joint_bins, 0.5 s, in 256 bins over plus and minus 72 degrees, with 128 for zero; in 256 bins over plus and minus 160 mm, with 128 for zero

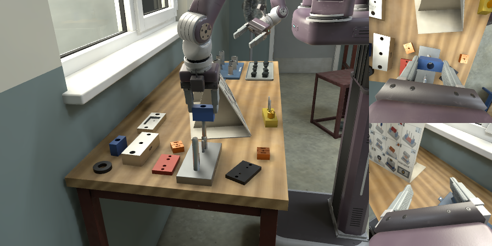R joints 51 35 44 116 -84 -65 143, 349 -222 201, 68 59 -44, 73 -62 30, 94. L joints 47 70 -15 88 13 49 34, 398 491 151, 0 -26 -97, -100 -1 1, 58. Torso joints 840. Base. Camera 230 1283 471, 25 -88 -41, -97 -25 -6

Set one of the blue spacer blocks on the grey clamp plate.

128 128 128 128 128 128 128 255 128 129 128 127 128 127 128 129 128 128 128 128
